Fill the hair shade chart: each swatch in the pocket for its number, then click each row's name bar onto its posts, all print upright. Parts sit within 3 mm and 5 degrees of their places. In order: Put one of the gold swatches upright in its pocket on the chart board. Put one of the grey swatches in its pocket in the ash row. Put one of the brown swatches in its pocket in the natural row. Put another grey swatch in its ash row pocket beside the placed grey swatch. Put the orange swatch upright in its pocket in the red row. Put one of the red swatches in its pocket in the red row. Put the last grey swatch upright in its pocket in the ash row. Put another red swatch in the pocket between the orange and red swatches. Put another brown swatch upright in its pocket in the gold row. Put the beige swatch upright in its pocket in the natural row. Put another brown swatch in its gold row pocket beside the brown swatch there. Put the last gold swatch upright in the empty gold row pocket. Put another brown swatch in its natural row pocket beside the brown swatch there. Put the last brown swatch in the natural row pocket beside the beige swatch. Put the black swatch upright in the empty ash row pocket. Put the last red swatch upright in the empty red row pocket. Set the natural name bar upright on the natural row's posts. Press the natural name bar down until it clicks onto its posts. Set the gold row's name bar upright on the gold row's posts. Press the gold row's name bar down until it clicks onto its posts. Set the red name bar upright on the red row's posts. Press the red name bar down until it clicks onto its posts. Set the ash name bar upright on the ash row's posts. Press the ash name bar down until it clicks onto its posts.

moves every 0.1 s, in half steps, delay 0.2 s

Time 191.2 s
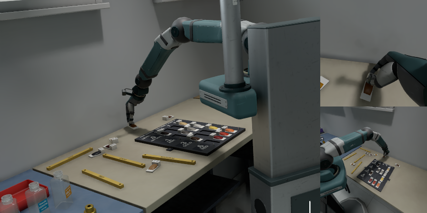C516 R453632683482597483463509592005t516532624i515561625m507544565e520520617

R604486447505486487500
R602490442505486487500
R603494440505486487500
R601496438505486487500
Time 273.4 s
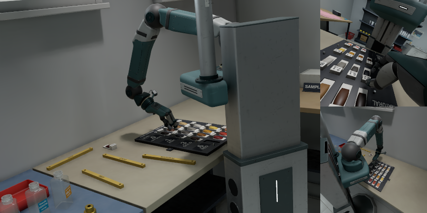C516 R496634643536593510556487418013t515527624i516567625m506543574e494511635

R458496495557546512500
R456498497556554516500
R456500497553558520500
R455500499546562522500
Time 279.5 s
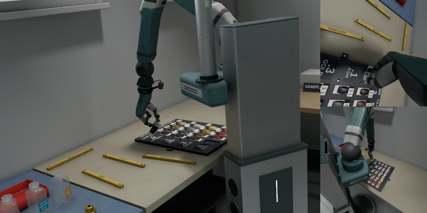C516 R485622632548580536436560452005t515532624i516561625m506544565e505481617

R567504484472432467500
R565504481468434470500
R567504482463434472500
R565506481459438473500
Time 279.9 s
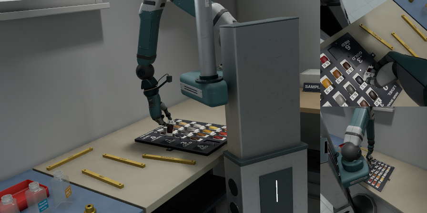C516 R498623630546576545479559422005t515532624i516561625m506544565e502484618

R566508479454440476500t501506498m500501500
R566510479449442479500
R566512479445446480500
R562514479441452481500
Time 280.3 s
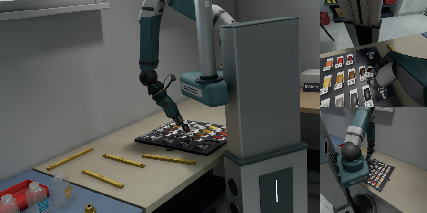C516 R514625624539584537535524409006t516532624i516562625m506544565e499489622

R558520480440460485500
R549526480445468490500
R536528483456478495500
R525528489470486496500
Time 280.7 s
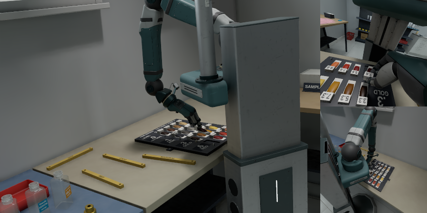C516 R525628620541590514560485421006t516532624i516562625m506545565e494501628

R513522495484494499500
R504514499494498499500
hold
R500502500
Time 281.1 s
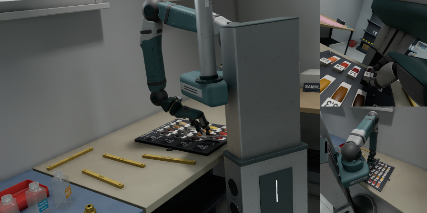C516 R530634617542591499566469432006t516532624i516562625m506545565e492508631

hold
hold
R502500502499500504500
R512504513493502523500
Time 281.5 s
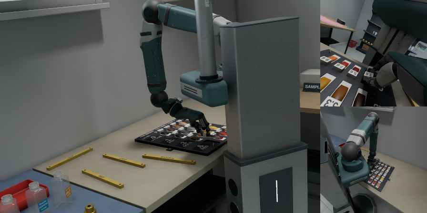C516 R530634617543590500566469432006t516532624i516562625m506545565e492509631

R522506523490504539500
R519508518494502529500
R507508506
R493508494504498499500
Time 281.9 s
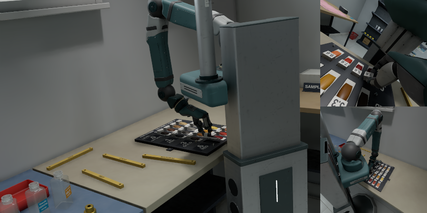C516 R533636620523597494570479432006t516532624i516562625m506545565e500503638

R490508490507498495500
R494508490510500492500
R493506492512502492500
R493506492514504493500
